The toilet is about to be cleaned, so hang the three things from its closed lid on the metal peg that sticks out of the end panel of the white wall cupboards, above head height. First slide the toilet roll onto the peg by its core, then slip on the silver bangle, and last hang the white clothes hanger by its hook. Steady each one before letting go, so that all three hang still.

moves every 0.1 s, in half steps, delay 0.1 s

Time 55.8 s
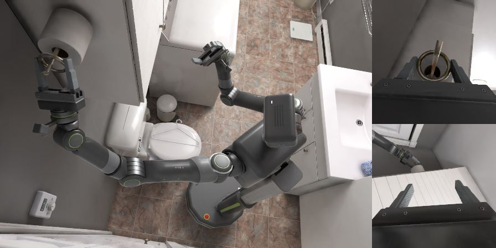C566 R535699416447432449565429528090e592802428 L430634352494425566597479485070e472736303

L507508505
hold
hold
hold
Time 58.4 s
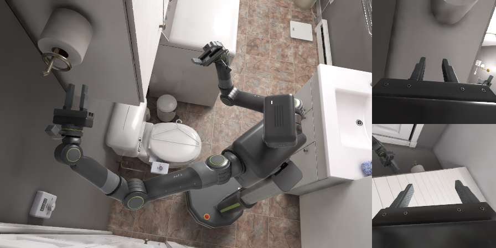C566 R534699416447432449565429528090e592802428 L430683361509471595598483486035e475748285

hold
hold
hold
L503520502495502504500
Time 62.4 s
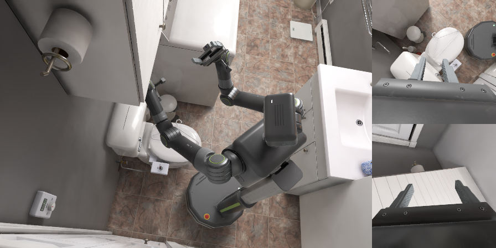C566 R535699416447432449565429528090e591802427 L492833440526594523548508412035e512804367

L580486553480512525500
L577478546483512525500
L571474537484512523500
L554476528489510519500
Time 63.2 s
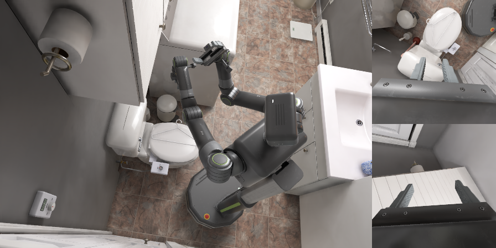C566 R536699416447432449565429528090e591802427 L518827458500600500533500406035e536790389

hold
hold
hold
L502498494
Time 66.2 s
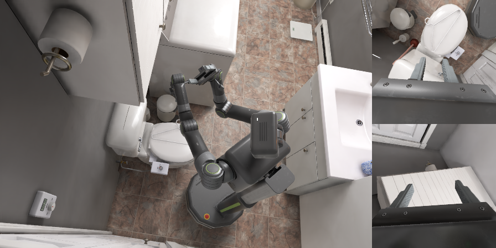C566 R535739416447432449565429528090e592840426 L517867457500600500534500406035e536828388

R501538496e501538506 L501536496e496532502
R502538497e501540506 L501538496e498532503
R502542497e502540504 L502542497e498532503
R502540497e502538504 L502540497e498532503
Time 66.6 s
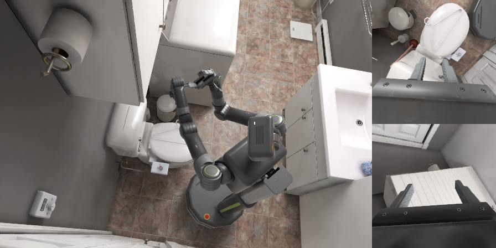C566 R535748416447432449565429528090e592849427 L517876457500600500534500406035e536837388

R502538497e502538504 L502538497e498532503
R501536496e501536506 L499534497e496530502
R501540496e502540504 L499538497e498532503
R501540496e502540504 L501540496e498534503
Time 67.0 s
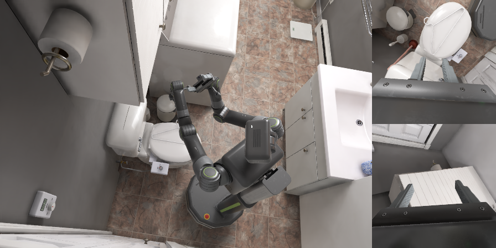C566 R535757416447432449565429528090e592858427 L517885457500600500534500406035e536846388

R502540497e502540504 L502542497e498534503
R502540497e502540504 L502540497e498534503
R502540497e502540504 L502538497e498534503
R502540497e502540504 L502538497e498534503
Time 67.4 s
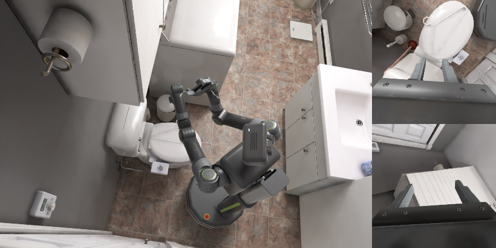C566 R535766416447432449565429528090e592868427 L517895457500600500534500406035e536855388

R501538496e501538506 L502538497e498534503
R501538496e501538506 L501538496e498534503
R502534497e502534508 L499534497e496532502
R502526497e500528510 L499526497e497526505
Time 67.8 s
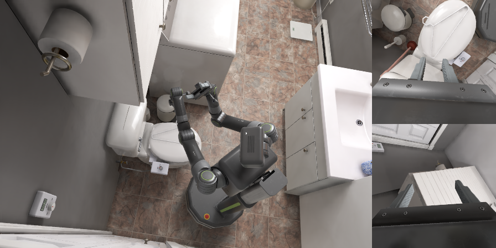C566 R535776416447432449565429528090e592879427 L517904457500600500533500406035e535867388

R502520497e500520507 L502518497e498518503
R501512496e502512504 L502510497e499506502
R501504496
hold
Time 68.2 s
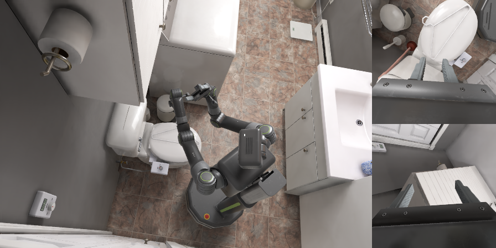C566 R535779416447432449565429528090e591882428 L517907457500600500534500406035e535870388

hold
hold
R501502498 L501502496
R502508497e504506505 L501508496e499502502
R502514497e502514504 L502514497e498510503
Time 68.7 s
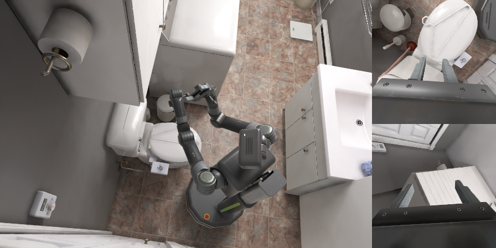C566 R535779416447432449565429528090e591882427 L517907457500600500534500406035e535870388

R501522498e501522506 L502522497e498516503
R501528498e502528504 L501528498e498522503
R501536496e502536504 L501534498e498530503
R501542496e502542501 L499540497e498536503
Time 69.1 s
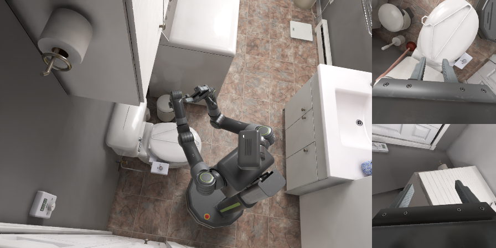C566 R535784416447432449565429528090e592887428 L517912457500600500534500406035e535875388

R502548497e503546499 L501548496e499540502
R502550497e504548498 L501550496e500540500
R502548497e503546499 L502548497e499538502
R502540497e502540504 L501540498e498534503
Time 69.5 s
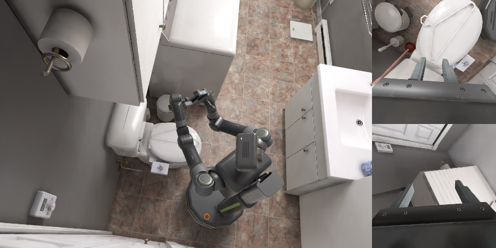C566 R535796416447432449565429528090e592900427 L517924457500600500534500406035e535888388

R502540497e502540504 L501540498e498534503
R501542496e502542504 L501542498e499536502
R499542497e501542503 L502542497e499538502
R499542497e502542504 L501540496e499538502
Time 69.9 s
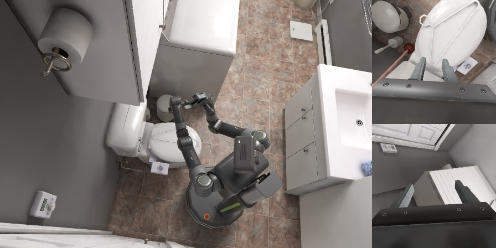C566 R535806416447432449565429528090e592909427 L517934457500600500534500406035e536897388

R502542497e502542504 L499542497e499538502
R502542497e502542504 L501542498e499538502
R502542497e502544504 L501542498e499538502
R502540497e502540504 L502540497e499538502
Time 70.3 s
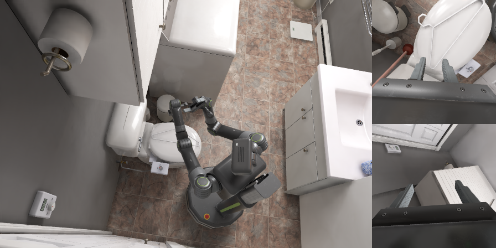C566 R535814416447432449565429528090e592917427 L517943457500600500534500406035e535904388

R501542498e502542504 L501540496e499536502
R499540497e502540504 L499538497e499536502
R499540497e502542504 L501540498e498536503
R502540497e502542504 L501542498e499538502
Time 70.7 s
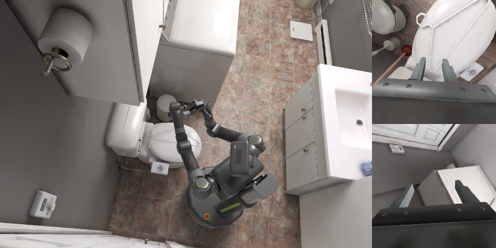C566 R535824416447432449565429528090e592926427 L517952457500600500534500406035e535914388

R502542497e503544502 L502542497e499538502
R502542497e503542502 L502542497e499538502
R502542497e503542502 L501540498e499536502
R501540498e502540504 L499540497e499536502
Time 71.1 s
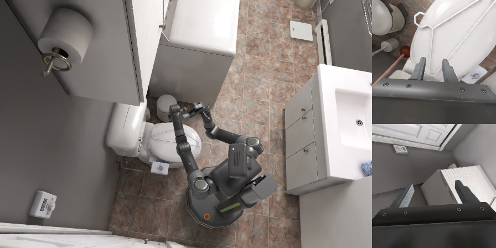C566 R535833416447432449565429528090e592936427 L518962457500600500534500406035e536924388

R499542497e502542501 L499540497e499536502
R501540496e501540503 L501540498e499536502
R502540497e502542504 L501542498e499538502
R501542498e502542504 L501542498e499540502
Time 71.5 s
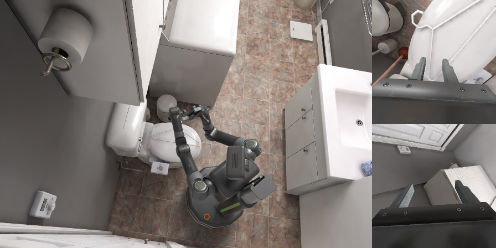C566 R535843416447432449565429528090e592945427 L517971457500600500534500406035e535933388

R501544498e503544502 L501542496e499540502
R501540498e502542501 L501540496e499538502
R501536496e501538503 L501536498e499534502
R501532496e500536507 L501532498e498534503
